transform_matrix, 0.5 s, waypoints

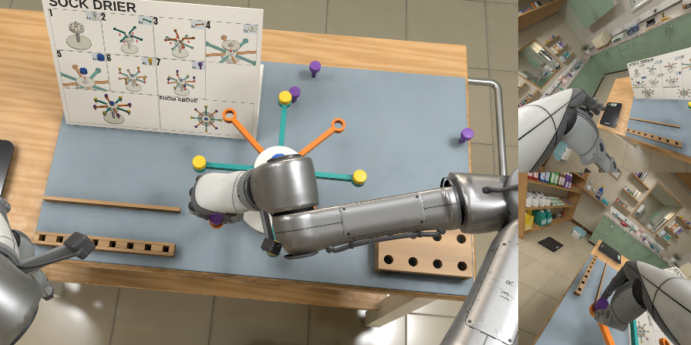R 517 -290 197, 3 2 -100, 78 62 4, 9, tips 16 33 134, 16 68 136, 7 49 67, -11 47 60. L 559 -49 483, 0 0 -100, -100 0 0, 104, tips 9 10 133, 25 -112 135, 6 -113 135, -11 -113 131. Base. Camera 258 -165 1165, 27 -23 -94, -64 -77 1
right matrix: -0.621 0.783 0.031 0.517 0.784 0.621 0.019 -0.290 -0.005 0.036 -0.999 0.197; gripper: 0.009; thumb: 0.016 0.033 0.134; index: 0.016 0.068 0.136; middle: 0.007 0.049 0.067; ring: -0.011 0.047 0.060
left matrix: 0.001 -1.000 -0.002 0.559 -1.000 -0.001 0.002 -0.049 -0.002 0.002 -1.000 0.483; gripper: 0.104; thumb: 0.009 0.010 0.133; index: 0.025 -0.112 0.135; middle: 0.006 -0.113 0.135; ring: -0.011 -0.113 0.131
base: 0.000 0.000 0.000

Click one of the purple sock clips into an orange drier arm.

right matrix: -0.621 0.782 0.041 0.516 0.784 0.621 0.021 -0.290 -0.010 0.045 -0.999 0.181; gripper: 0.000; thumb: 0.016 0.051 0.129; index: 0.019 0.050 0.130; middle: 0.007 0.048 0.068; ring: -0.011 0.046 0.060
left matrix: 0.000 -1.000 -0.001 0.559 -1.000 0.000 0.001 -0.049 -0.001 0.001 -1.000 0.483
